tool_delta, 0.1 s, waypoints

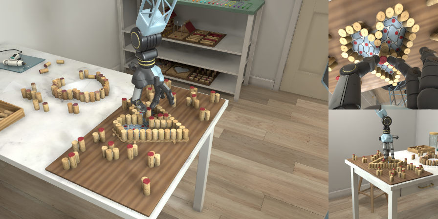R -48 614 976, 2 100 3, 77 -4 64, 17, tips 0 -21 176, 30 97 176, 0 20 178, -30 95 176. Camera 722, 1 54 84, 100 -2 0

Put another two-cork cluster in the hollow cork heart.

R497497520500501495485t500506498i500500500m500494498r500500500
